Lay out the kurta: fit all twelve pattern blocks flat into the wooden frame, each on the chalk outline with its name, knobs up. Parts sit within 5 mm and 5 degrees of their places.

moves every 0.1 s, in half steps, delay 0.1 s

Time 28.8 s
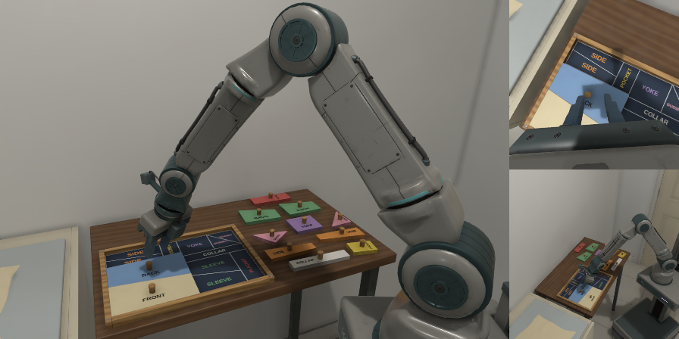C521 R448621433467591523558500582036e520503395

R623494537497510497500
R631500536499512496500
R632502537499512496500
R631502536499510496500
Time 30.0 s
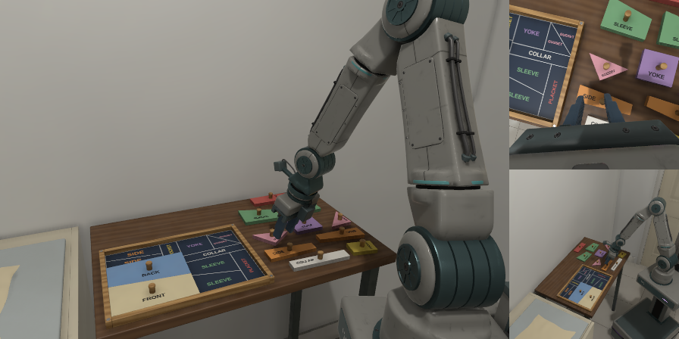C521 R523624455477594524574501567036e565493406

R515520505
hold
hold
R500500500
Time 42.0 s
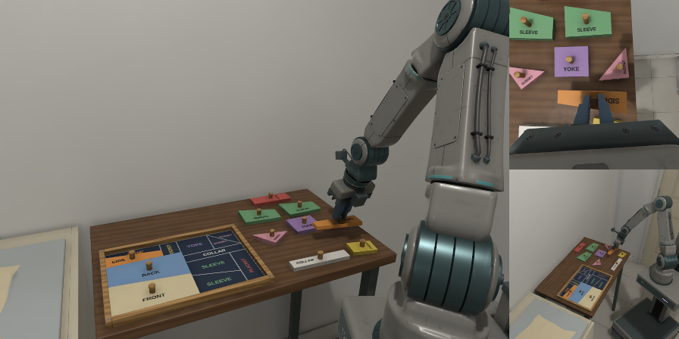C521 R556620476484594530589501545013e583495408

R367492476500498500500
R358498475
R357500476500498500500
R358500473500496500500
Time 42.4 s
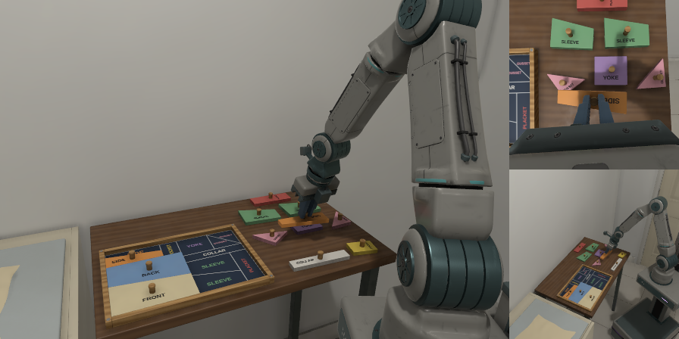C521 R528618471484594530589500546013e563493407

R358500473e414512496
R358500473e418516494
R358500473500498500500e418518494
R359500471e420522494
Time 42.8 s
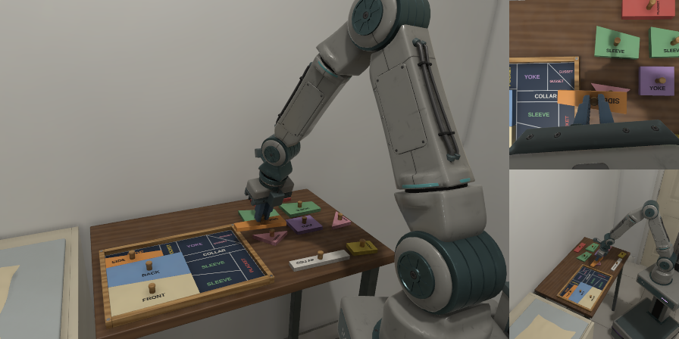C521 R499618466484594529588500547013e545497405

R360498473501498502500
R360500473501496502500
R360500474
R360500474
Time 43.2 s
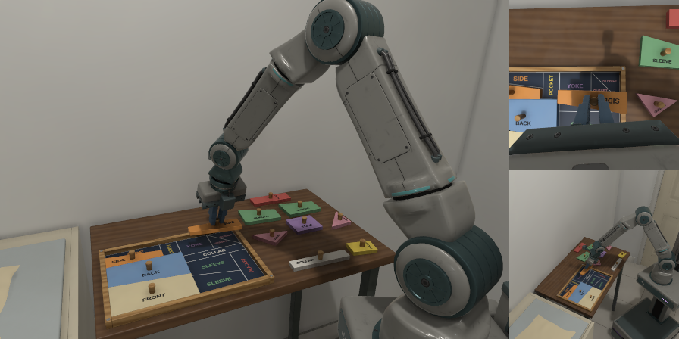C521 R470618460484594529587500549013e529503404

R360498474
R362498474500498500500
R369502475e432556504
R395510480501498502500
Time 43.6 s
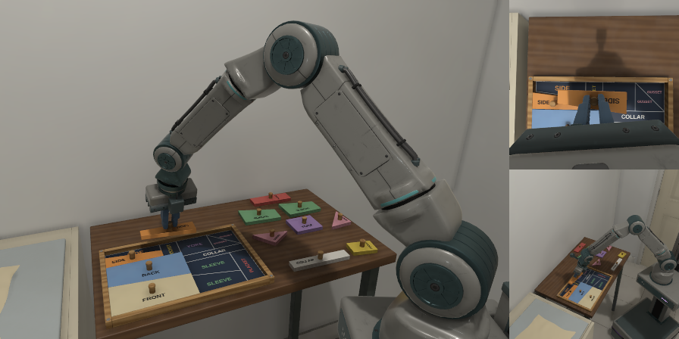C521 R445618455484594529587500549013e516511403

R424516488501498502500
R458526493
R481534497
R496532501
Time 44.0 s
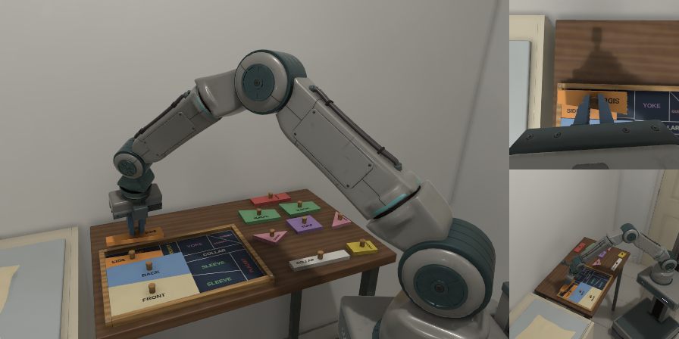C521 R428623452484594529587500550013e505522404

R500522500
R502512499
hold
R500500500
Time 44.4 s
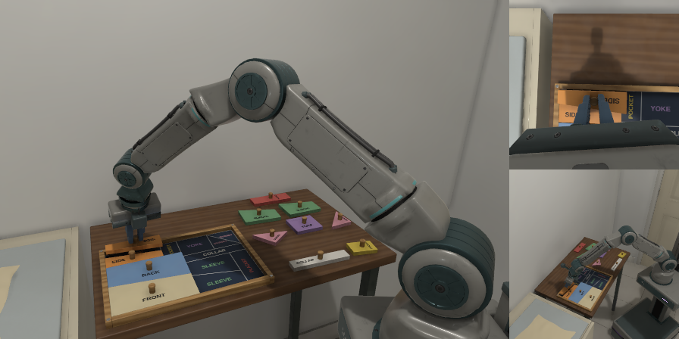C521 R428627452483594529586500550013e504523405

hold
hold
R500504500
R500508500
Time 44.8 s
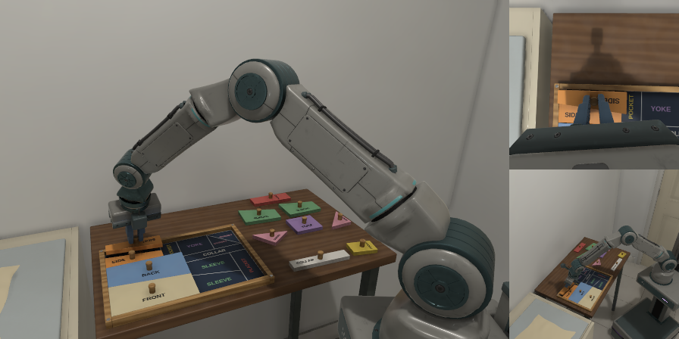C521 R427627452483594529586500550013e504523405

R500510500
R500510500
R497510499
R495510498
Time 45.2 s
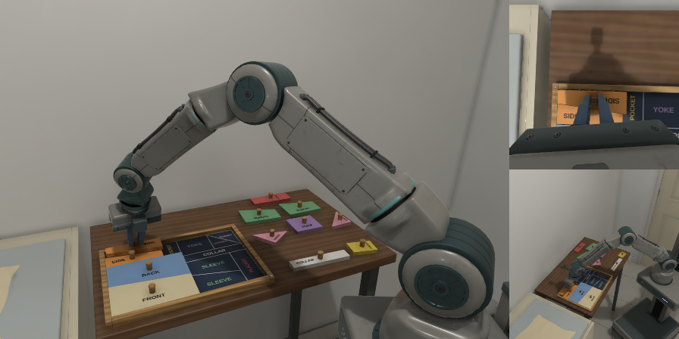C521 R427629452483594529586500550013e503524405

R495508498
R497506499
R498506501
R498506501
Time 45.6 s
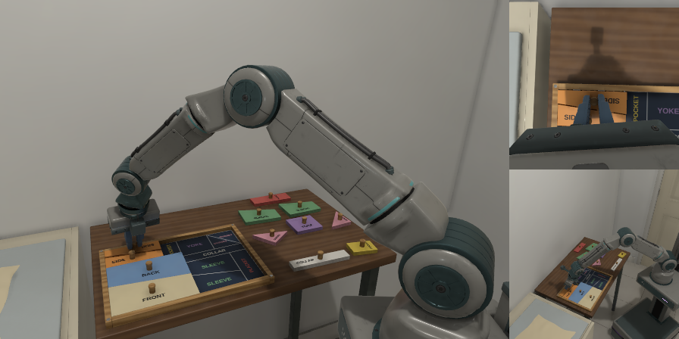C521 R426631452483594529586500550013e502526405

R499504498
hold
hold
hold
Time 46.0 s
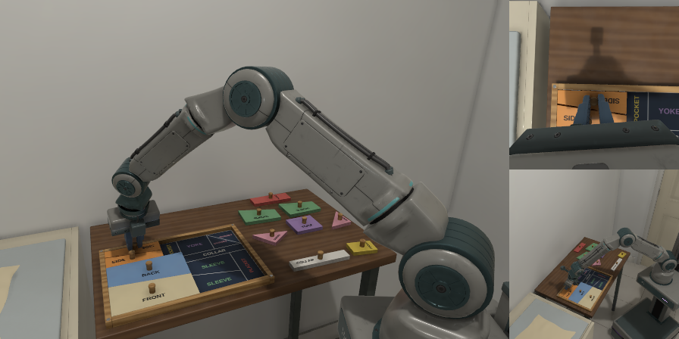C521 R426631451483594529587500550013e502526405

R500500500500498500511
hold
R500500500500500500500
hold
hold
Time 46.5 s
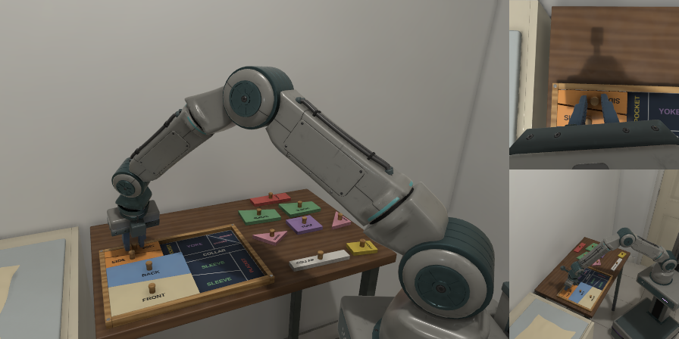C521 R426631451483594529586500550024e502526405

hold
R500488500
R502474499
R509458501
R522452502500498500511
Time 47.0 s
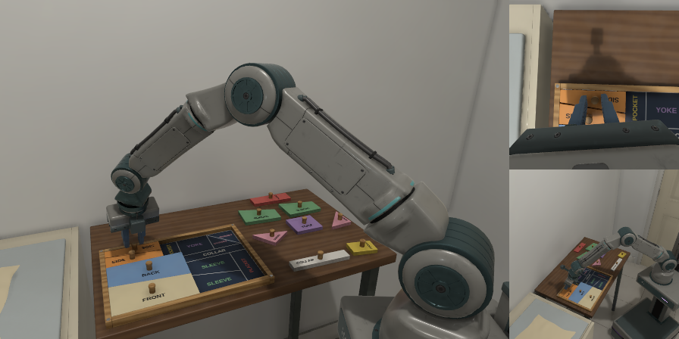C521 R426628451483594529586500550024e503525404

R553454504500494500500
R584464505500492500500
R613480508500490500500
R629494508499488498500
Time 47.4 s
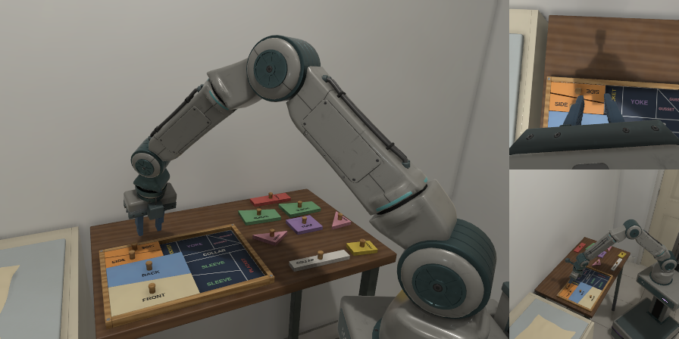C521 R443619453481594529584500555035e516511403

R636500510497486499500e589446512
R637500509497486499500e591452513
R638500511500488500500e591458511
R637500509500488500500
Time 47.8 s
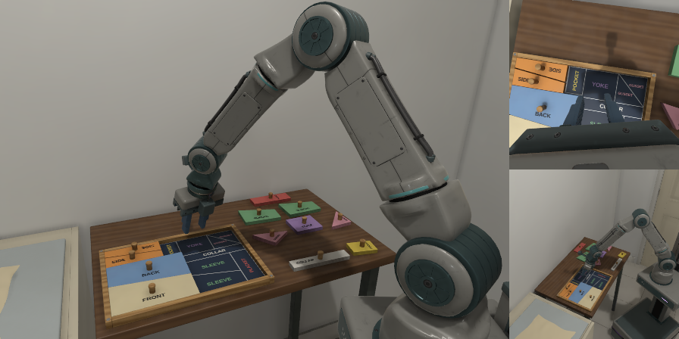C521 R471619455479594526578500563035e534500405

R637502509499486498500
R639502508499486498500
R635500508499488498500
R633500509499488498500
